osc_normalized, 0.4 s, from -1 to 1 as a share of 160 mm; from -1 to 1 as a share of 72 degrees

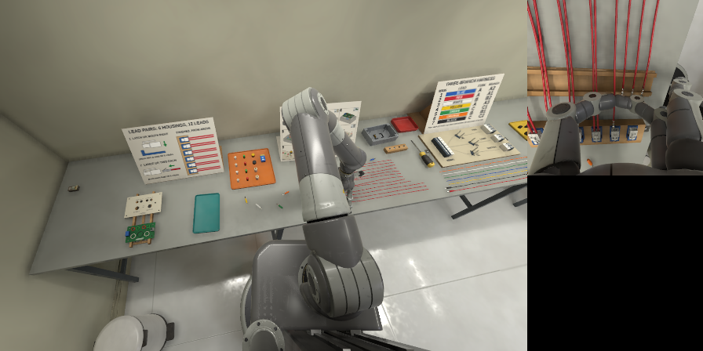R 497 -202 28, -8 -3 -100, -98 -19 8, 0, tips 0 -10 159, 30 103 174, 0 7 161, -30 95 176. Base. Camera 9 157 986, 53 0 -85, 1 -100 0

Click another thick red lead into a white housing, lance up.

[-0.008, 0.042, -0.001, 0.000, 0.000, 0.000, 1.00, 0.000, 0.000, 0.000, 0.000, 0.000, 0.000, 0.000, 0.000, 0.000, 0.000, 0.000, 0.000, 0.000, 0.000, 0.000]
